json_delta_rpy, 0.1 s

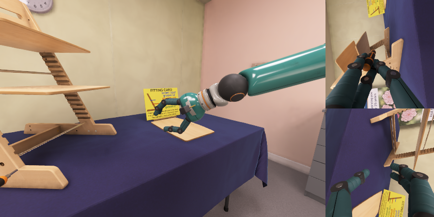R 485 -388 222, 83 25 -49, 47 15 87, 46, tips 0 -32 145, 12 31 147, -12 32 146. L 476 31 162, 85 -53 -2, 7 16 -98, 0, tips 0 -9 148, 12 -37 158, -12 -12 156. Base. Head -46 12. Camera 174 -66 355, 68 -70 -20, -72 -70 0

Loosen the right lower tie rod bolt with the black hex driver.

{"left": {"middle": {"middle_x": 0.0, "middle_y": 5.9, "middle_z": -1.0}}, "base": {"forward": 1.6, "left": 4.2, "turn_left": -0.3}}
